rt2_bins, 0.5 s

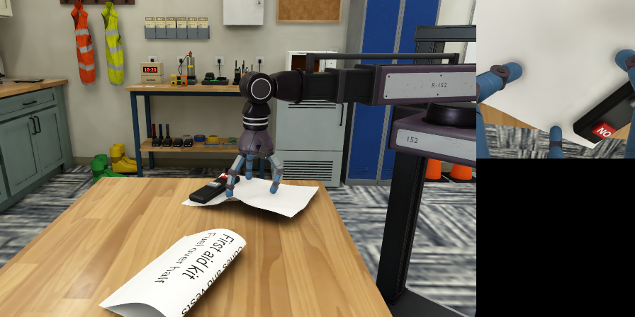R 554 -283 919, 0 0 -100, 43 -90 0, 117, tips 0 -49 146, 67 39 146, -63 37 147. Camera 1148 289 1260, -65 -69 -31, -73 68 1

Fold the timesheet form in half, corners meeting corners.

0 128 128 125 128 128 128 45 128 128 128 128 128 128 128 128 128
